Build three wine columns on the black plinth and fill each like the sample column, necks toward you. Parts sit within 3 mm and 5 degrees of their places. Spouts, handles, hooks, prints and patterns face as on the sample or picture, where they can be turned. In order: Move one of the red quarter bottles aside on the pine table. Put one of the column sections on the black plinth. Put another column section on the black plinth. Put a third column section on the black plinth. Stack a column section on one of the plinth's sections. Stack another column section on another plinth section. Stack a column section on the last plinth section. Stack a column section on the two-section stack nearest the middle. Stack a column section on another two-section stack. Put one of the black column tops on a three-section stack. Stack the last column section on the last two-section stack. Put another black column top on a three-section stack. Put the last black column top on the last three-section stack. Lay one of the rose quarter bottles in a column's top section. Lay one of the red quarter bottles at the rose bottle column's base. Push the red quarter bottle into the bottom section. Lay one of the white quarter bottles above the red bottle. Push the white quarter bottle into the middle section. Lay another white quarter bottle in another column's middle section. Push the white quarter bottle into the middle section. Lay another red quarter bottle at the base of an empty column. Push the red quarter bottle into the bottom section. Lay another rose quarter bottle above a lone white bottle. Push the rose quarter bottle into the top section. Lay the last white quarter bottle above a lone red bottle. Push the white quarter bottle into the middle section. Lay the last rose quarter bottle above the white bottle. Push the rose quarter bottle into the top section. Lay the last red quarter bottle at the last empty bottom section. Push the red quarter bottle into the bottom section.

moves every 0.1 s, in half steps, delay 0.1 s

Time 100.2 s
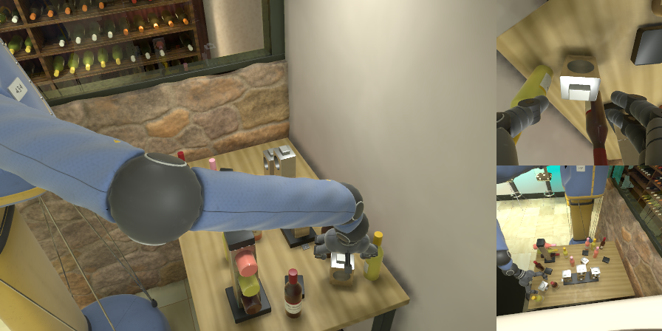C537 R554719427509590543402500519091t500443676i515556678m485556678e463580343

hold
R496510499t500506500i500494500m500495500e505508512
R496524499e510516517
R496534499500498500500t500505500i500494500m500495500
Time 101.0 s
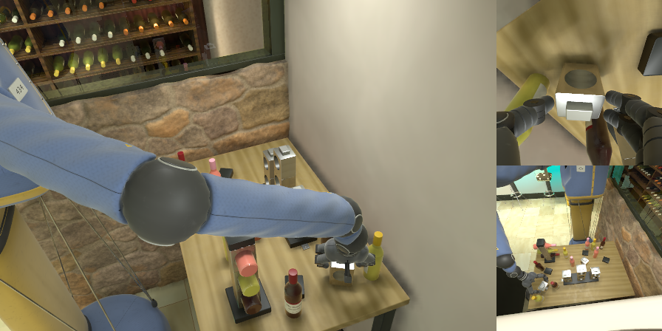C537 R554730427508590543402500519072t500453676i515547678m485547678e465586347

R496508501t500505500i500495500m500495500
Rt500505500i500495500m500495500
Rt500499500i500500501m500495500
Rt500504500i500498500m500498500
Rt500512498i500491499m500492499
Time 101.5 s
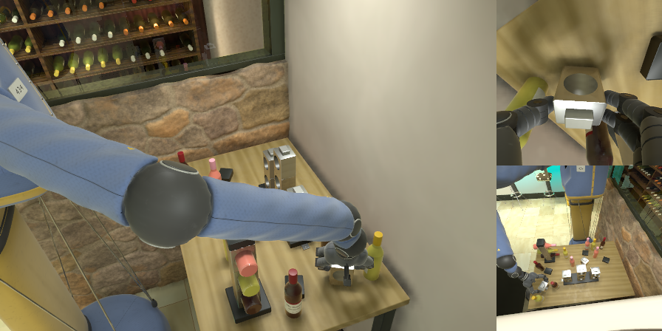C537 R554732427508590543402500519065t500456676i515543678m485543678e465587347

Rt500521496i500485498m500487498
Rt500521495i500484497m500484497
R498492501t500522495i500482497m500483497
R493472502500504500500
R488448505498510499500m500482497
R473426509498518501500
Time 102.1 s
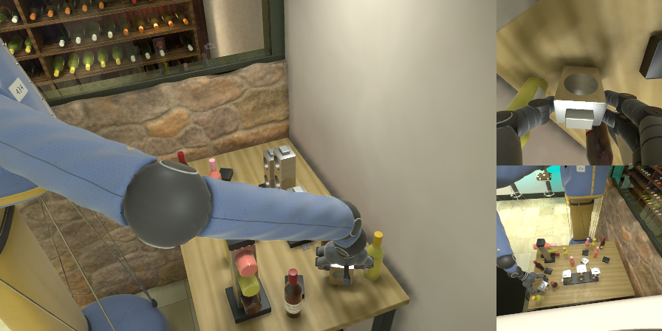C537 R553728427509590543402500521062t500458676i515542678m485542678e463584344

R456410515497526503500
R448406517497530503500
R444408522497530503500e474460460
R445410526499530504500e476458466
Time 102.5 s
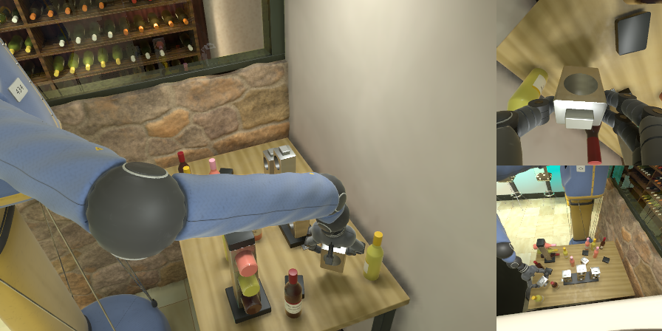C537 R544710429517591538408500540062t500458676i515542678m485542678e455575332

R450408532499530502500e478464473
R456410540499530502500e487470486
R461410549499530502500
R470416562499532502500
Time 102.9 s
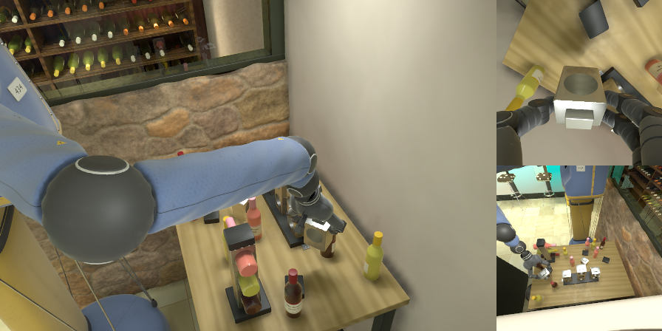C537 R534691436524591533420499561062t500458676i515542678m485542678e452567328

R477424577499532502500
R479440590499530502500e542472559
R479454598499530502500e550476574
R478468600500534500500e552482583
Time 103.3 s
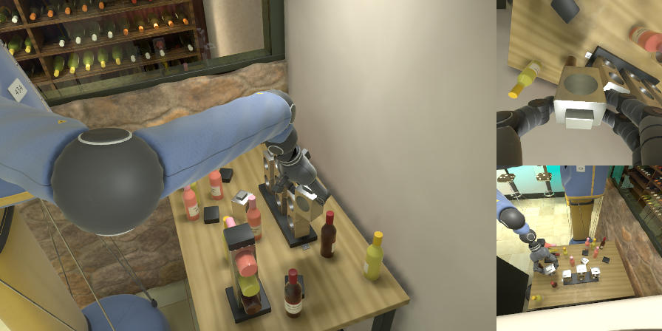C537 R529676453531591527437498578062t500458676i515542678m485542678e460561340

R476482593501534498500e550486589
R479494577502532494500
R483504555502530494500
R488512530501524496500
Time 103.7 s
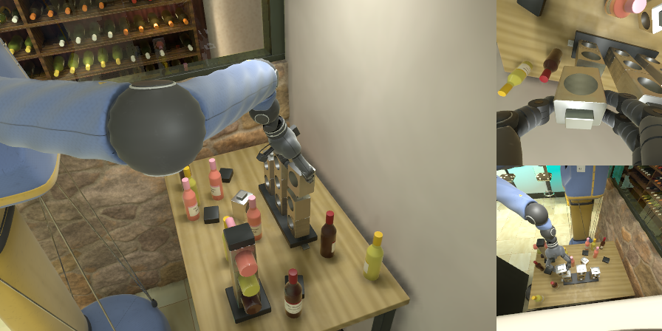C537 R526674471539590518459499591062t500458676i515542678m485542678e469559357

R492514512501516496500
R495508503501508498500
hold
hold
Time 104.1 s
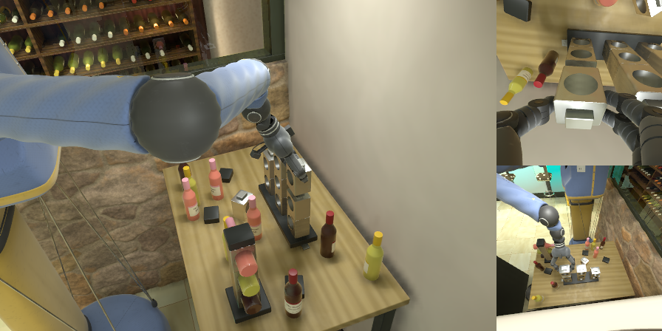C537 R525677473542590515469499595062t500458676i515542678m485542678e471561360

R497496503
hold
R498502501
R498506501
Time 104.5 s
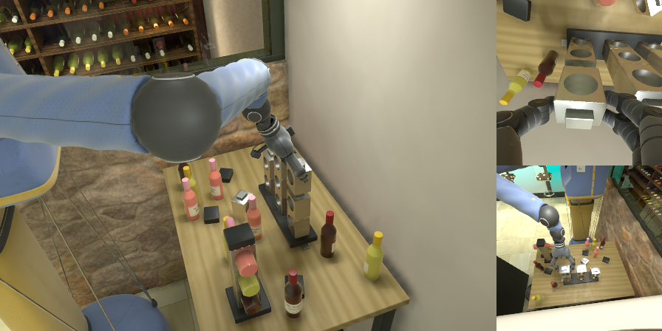C537 R525677474542590515469499595062t500458676i515542678m485542678e471561361

R498506501
R495506503
R495506503
R496506501
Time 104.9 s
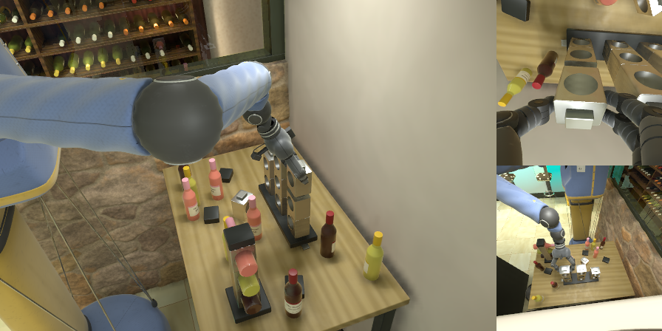C537 R525679474542590515469499595062t500458676i515542678m485542678e471562361

R498506501
R498506501
R496506501
R496504501501502498500
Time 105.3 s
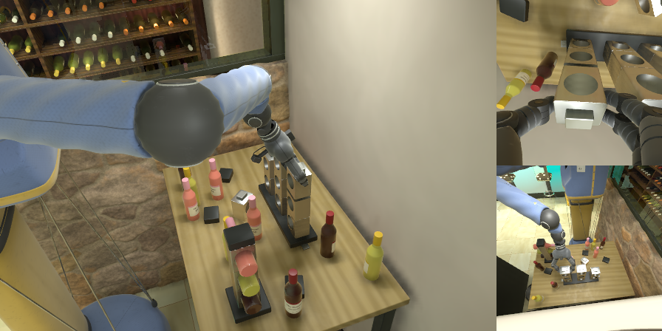C537 R525681474542590515468499595062t500458676i515542678m485542678e471564361

R498504501
R497504503
hold
R498498501
